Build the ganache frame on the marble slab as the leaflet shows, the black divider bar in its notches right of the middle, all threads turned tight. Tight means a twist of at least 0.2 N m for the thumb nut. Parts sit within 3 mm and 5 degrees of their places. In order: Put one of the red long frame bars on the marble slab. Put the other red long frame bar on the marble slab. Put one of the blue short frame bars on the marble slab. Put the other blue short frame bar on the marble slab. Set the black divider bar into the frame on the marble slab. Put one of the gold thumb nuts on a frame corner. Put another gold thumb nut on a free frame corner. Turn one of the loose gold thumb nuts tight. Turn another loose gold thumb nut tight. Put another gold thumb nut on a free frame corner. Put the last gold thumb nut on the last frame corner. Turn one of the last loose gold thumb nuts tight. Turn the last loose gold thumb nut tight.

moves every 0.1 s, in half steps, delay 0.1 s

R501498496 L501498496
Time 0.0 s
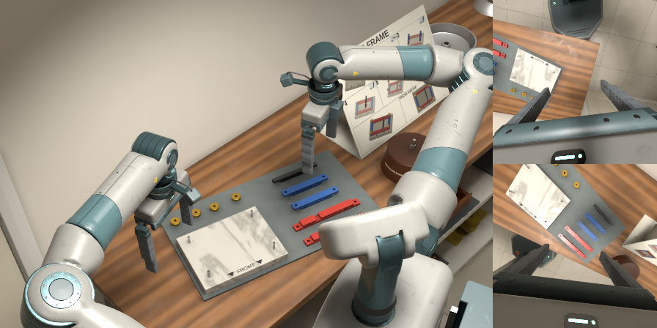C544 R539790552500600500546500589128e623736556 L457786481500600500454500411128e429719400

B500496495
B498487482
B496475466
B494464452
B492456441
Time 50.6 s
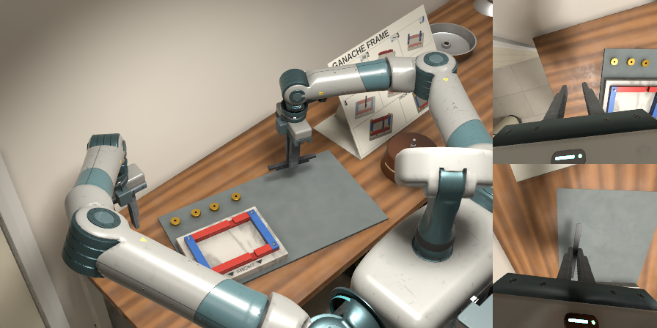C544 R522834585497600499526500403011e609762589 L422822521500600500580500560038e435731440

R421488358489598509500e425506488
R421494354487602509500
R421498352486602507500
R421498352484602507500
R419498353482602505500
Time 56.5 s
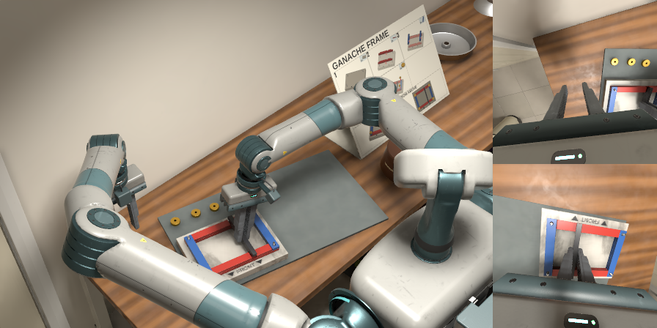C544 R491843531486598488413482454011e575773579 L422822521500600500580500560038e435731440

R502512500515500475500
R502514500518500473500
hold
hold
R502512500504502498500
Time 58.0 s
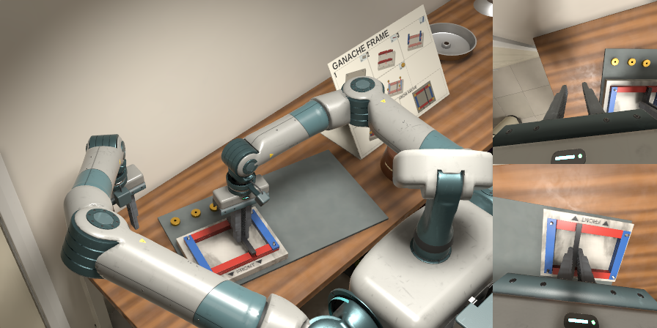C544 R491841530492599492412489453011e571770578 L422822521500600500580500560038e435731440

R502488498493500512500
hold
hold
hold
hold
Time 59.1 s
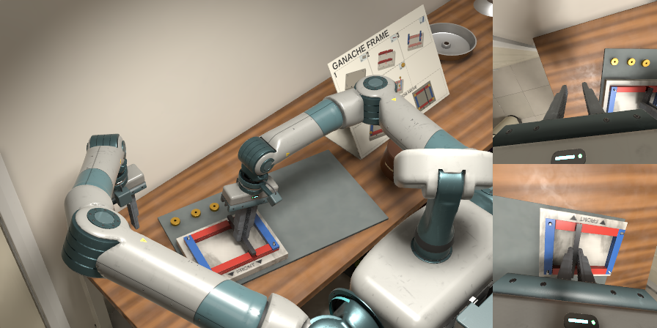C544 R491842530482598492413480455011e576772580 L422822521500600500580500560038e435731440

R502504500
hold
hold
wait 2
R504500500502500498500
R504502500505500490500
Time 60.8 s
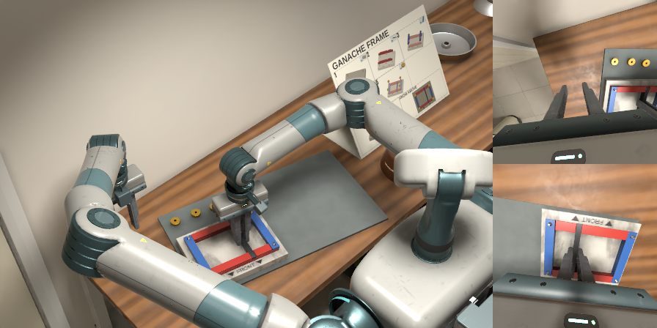C544 R491845530498600501411499454023e564769574 L422822521500600500580500560038e435731440

hold
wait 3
R502480500
R500462502500496500514
R491436519500476500500
R478424539500450500500
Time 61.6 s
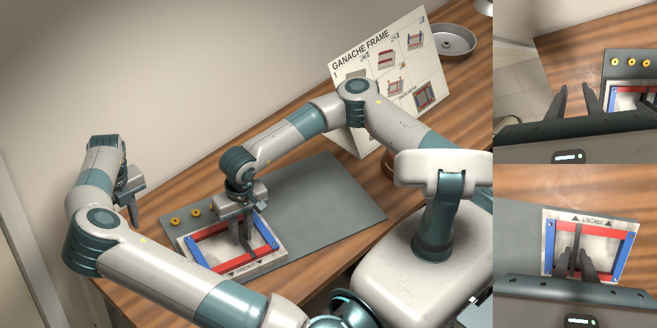C544 R491842531498600501412499452037e564767574 L422822521500600500580500560038e435731440

R466438562502424498500
R457462577502404498500
R453486585502394498500
R451494589500390498500
R451498589500390500500
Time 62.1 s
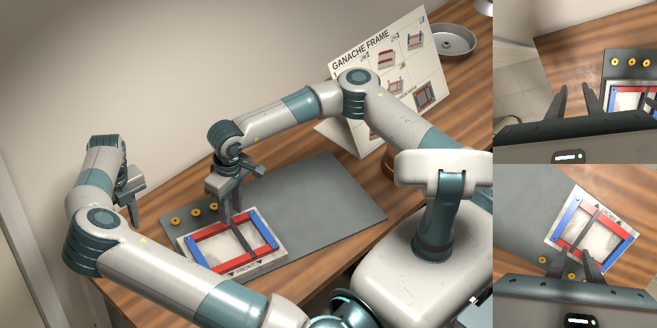C544 R483833544500600500453500412038e562762573 L422822521500600500580500560038e435731440

R451512587500392500500
R451530585500392500500
R460548569502412500500
R477560543502444502500
R491552521
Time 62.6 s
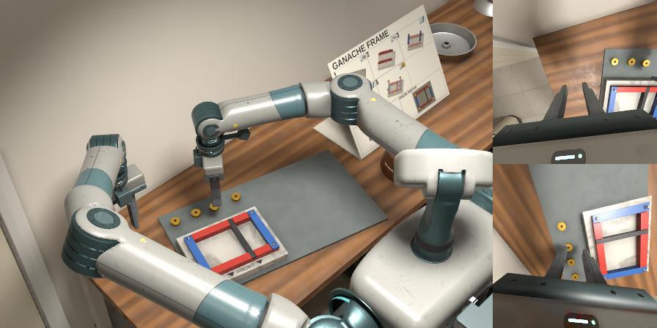C544 R473838561501600499522499402038e557765569 L422822521500600500580500560038e435731440

R498532506
hold
hold
hold
hold
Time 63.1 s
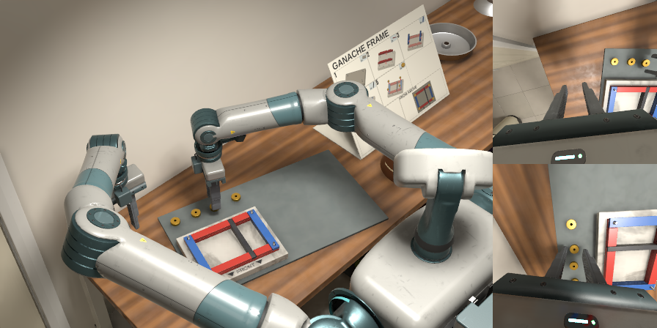C544 R472844563500600500529500404038e557768569 L422822521500600500580500560038e435731440

R502498500500488500500
R502500502500476500500
R502506502500470500500
R502514502500474500500
R502520500500482500500
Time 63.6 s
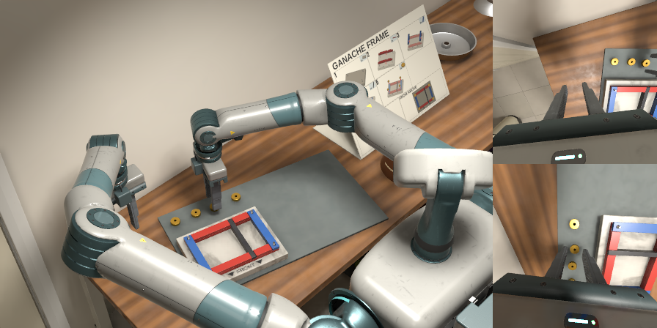C544 R472845563500600500541500409038e557768569 L422822521500600500580500560038e435731440

R502524500
R502526500
R502528500
hold
R504510498
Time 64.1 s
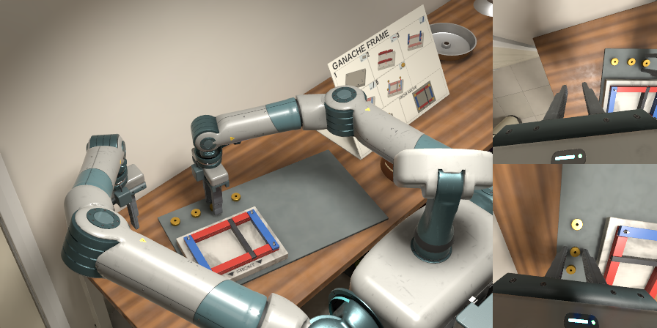C544 R472850563500600500545500411038e556771568 L422822521500600500580500560038e435731440

hold
R504500500500500500462
hold
hold
hold
hold
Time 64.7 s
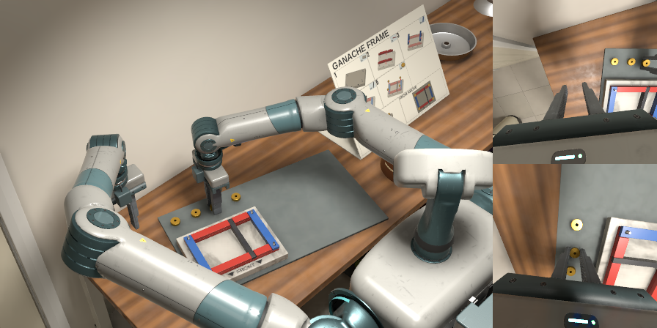C544 R472851563500600500545500411024e556772568 L422822521500600500580500560038e435731440

hold
R502472500
R502446498500498502500
R506410498500486502500
R514396493500468500500
R527412488500430500500
R539446482500396498500 L506498502
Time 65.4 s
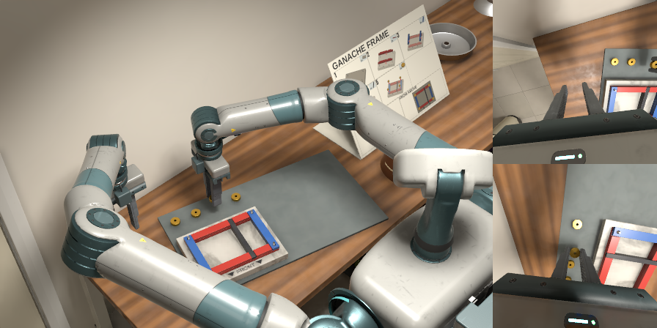C544 R473837563499600500555501416024e559763571 L422822521500600500580500560038e435731440

R547476479500370498500 L519504521
R549490477500360498500 L539512546
R551494479498356498500 L563520574
R551498477498356498500 L582526595
R551498477498356500500 L593530609
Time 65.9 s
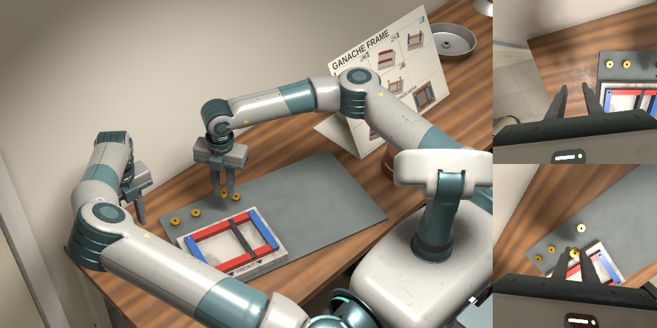C544 R482833558500600500600500492024e566762575 L428825529501600500580500560038e439733450

R551498477500356500500 L595536610
R551498477500356500500e529494516 L584554595502498502500
R549498477500356498500 L567574576
R547498475500358498500 L543580546
R545500475500366498500 L521572523
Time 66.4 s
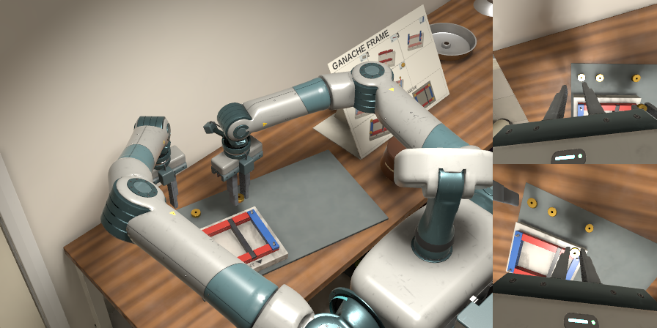C544 R491833554500600500559500581024e573761579 L445836549500600500580500560038e449742468

R537508480500392500500 L508546508
R527518484500420500500
R517520491500452500500 L502506498
R510516495
R504510498
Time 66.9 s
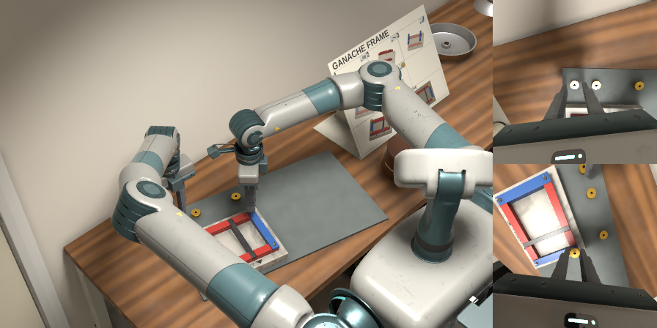C544 R498836551500600500498500600024e577763581 L447844550500600500580500561038e449746470

R502506498
hold
hold
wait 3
R500498498
R500498496
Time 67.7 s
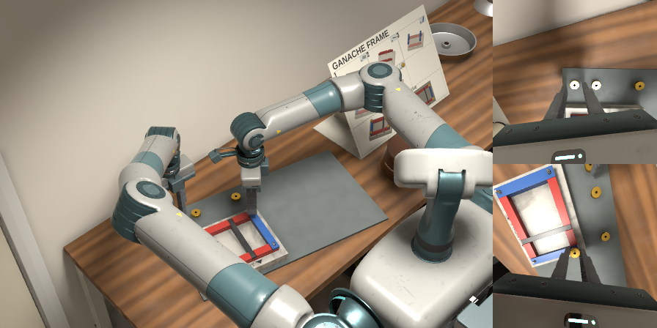C544 R498837551500600500497500600024e577763581 L447844550500600500580500561038e449746470

hold
hold
hold
L500514498
L498530498
L500538498
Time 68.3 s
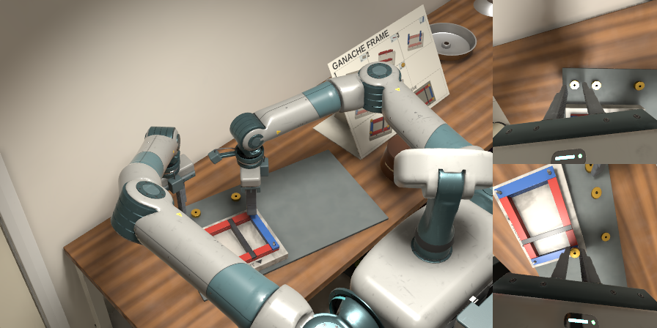C544 R498837550500600500497500600024e577763581 L446845550500600500580500561038e449748470

L500536498
L502522498500500500500
hold
L502502498
L502500498500500500462
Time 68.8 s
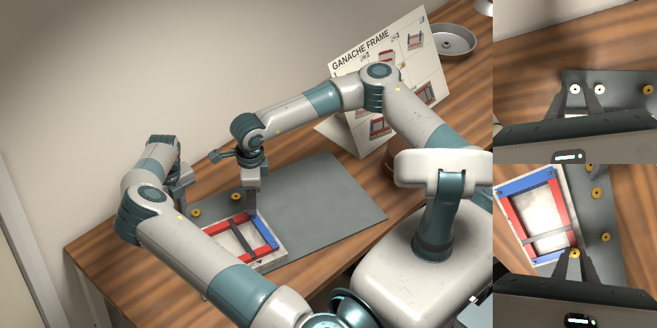C544 R498837550500600500497500600024e577763581 L446850550500600500580500561038e450751471

hold
hold
hold
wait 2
L502474498
L502446498e504470500
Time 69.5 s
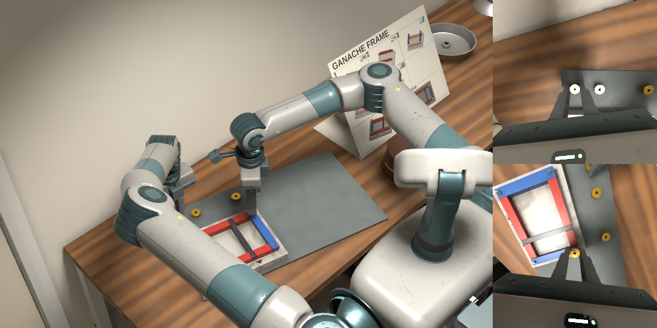C544 R497837550500600500497500600024e577763581 L446850550500600500580500560024e450751471

L505414490500492500500e501442490
L513400475500478500500e497424476
R502498498 L529416444500450500500e490410461
L545442415500422500500e485408445
L558470392498402498500e486410439
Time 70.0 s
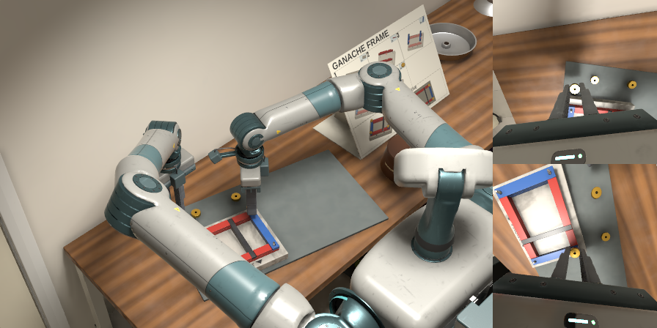C544 R498837550500600500497500600024e577763581 L450834544499600501564500577024e448734464

L563486380498392498500
L567494376498386498500
L568498374498384498500
L568498372498384498500
L568500374498386498500
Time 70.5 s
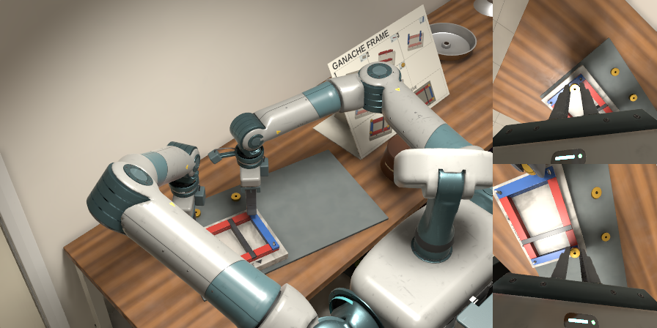C544 R497837550500600500497500600024e577763581 L463833520499600501490499600024e448715452

L559504390498398498500
L547512415498422498500e511468483
L531518444498448498500e493500488
L518518469e482522493
L507514488500488500500e480528495
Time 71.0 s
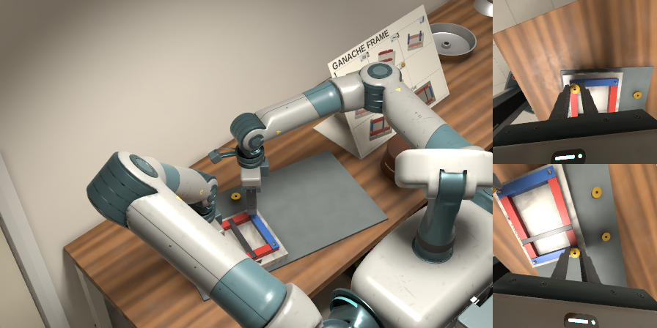C544 R498837550500600500497500600024e577763581 L471835503500600500442500581024e450707447

L504510496500496500500e480528495
Le484524495
hold
hold
hold
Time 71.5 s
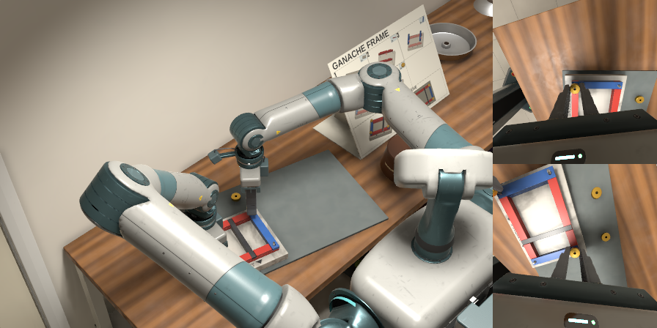C544 R497837550500600500497500600024e577763581 L471837503500600500440500580024e447710446

R502500500500498500500 L502500498500488500500e488518497
R500502500 L502502498500478500500e480528493
R500506500 L500506498500480500500e477534491
R500508500 L500508500e478534493
R502512498 L502512500e480536497
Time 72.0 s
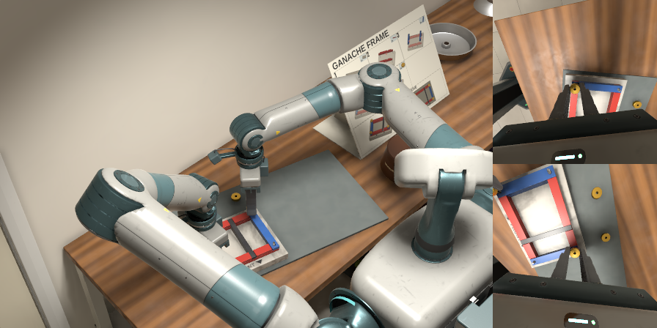C544 R497838551500600500496500600024e577764581 L471838503500600500433501574024e444714445

R502512498500508500500 L502512500e482534497
R502510498500546500500 L502510498e488526499
R502506498500592500500 L502506498500508502500e486526495
R502502498500628500500 L502502498500548500500e462566476
R502502498500644500500 L502500498500592500500e446598461
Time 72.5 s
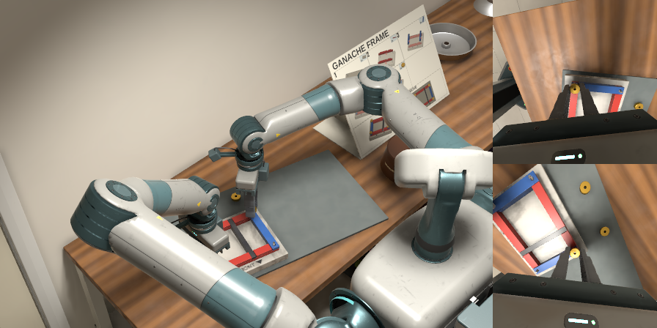C544 R497840551500600500535500594024e577765581 L472839503500600500438500579024e440721443

R502502498500650500500 L500500498502628500500
R502502498500652500500 L500500498502644498500
R502502498500654500500 L500500498500650498500
R502502498500654500500 L500500498500652500500
R502502498500654500500 L500500498500652500500e494520496
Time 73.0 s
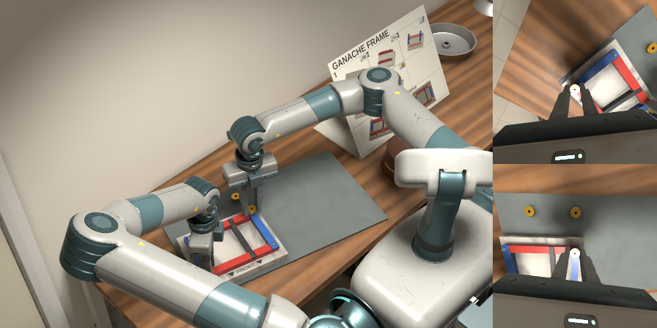C544 R497840551500600500600500504024e577767581 L472840503500600500540500592024e434733438

R502502498500654500500 L500500498500652500500
R502502498500652500500e498508498 L500500498500652500500e496512498
R500502498500652500500 L500500498500652500500
R500502498500652500500 L500500498500652500500
R500500498500654500500 L500498498500652500500e496514498
